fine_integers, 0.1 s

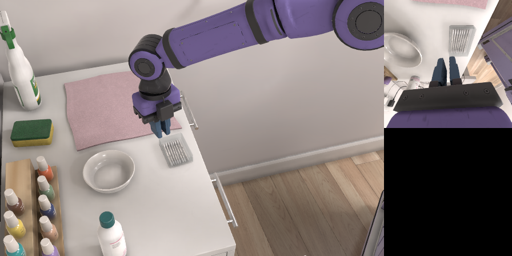R 421 -869 103, 7 11 -99, -87 49 -1, 10. Camera 1002 -465 838, -61 -33 -72, -49 87 1
42057,-86916,10272,-15328,26110,897,1023

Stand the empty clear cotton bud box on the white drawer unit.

41415,-86778,9718,-14672,25897,1194,4000
